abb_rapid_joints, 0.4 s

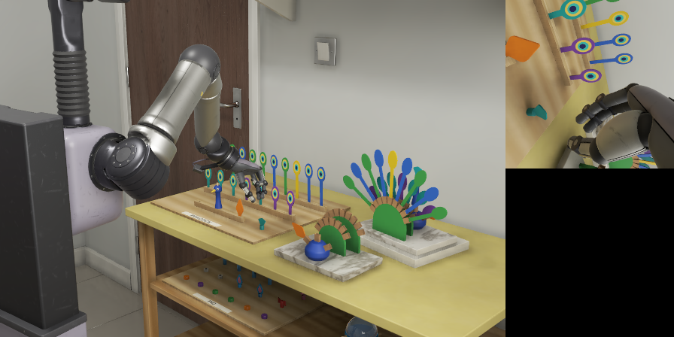R joints 135 -2 24 103 -94 -51 92, 539 -103 108, -2 -45 -89, 99 -15 5, 14, tips 13 26 105, 20 53 105, 5 53 105, -9 34 55. Torso joints 730. Base. Camera -810 -1106 660, 77 58 -27, 60 -80 -1
MoveAbsJ [135.1,-1.9,24.3,102.9,-93.9,-50.9,92.2], vmax, fine, tool0;
g_MoveTo 14.2;
Set_thumb [13.0,26.0,104.9];
Set_index [20.0,52.8,105.4];
Set_middle [5.2,52.7,105.0];
Set_ring [-8.5,33.7,55.3];
Set_torso [730.3];
Set_base [0.0,0.0,0.0];

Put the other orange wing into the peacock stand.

MoveAbsJ [126.0,-2.6,31.5,87.2,-86.3,-47.6,88.0], vmax, fine, tool0;
g_MoveTo 14.6;
Set_index [19.8,53.0,105.3];
Set_middle [5.3,53.2,104.8];
Set_ring [-8.5,33.5,55.0];
Set_base [0.0,0.1,0.0];
